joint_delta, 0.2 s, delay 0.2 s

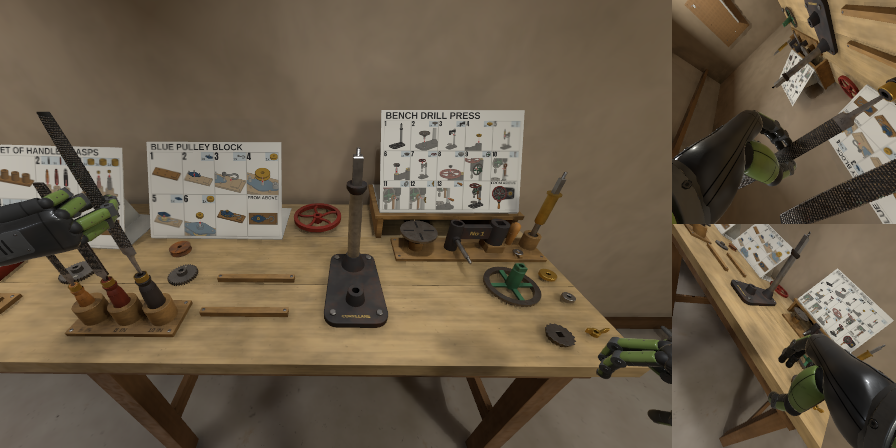R joints -20 38 67 127 94 -98 -29, 270 -419 117, 22 12 -97, 84 48 25, 48, tips 15 16 124, 24 78 125, 6 79 125, -10 41 65, -21 39 60. L joints 18 41 35 115 96 -71 -114, 477 377 301, 100 -2 -1, 2 100 -1, 21, tips 15 -28 124, 23 -64 126, 6 -64 125, -10 -43 56, -22 -41 51. Torso joints 329. Base. Camera 108 -1 516, 82 -1 -57, -2 -100 0

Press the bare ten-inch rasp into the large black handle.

R500500500500500500500501t500500500r500500500l501500500 L491493506501501499491486t501481494i499510497m500508496r500501500l501501501 B500500500
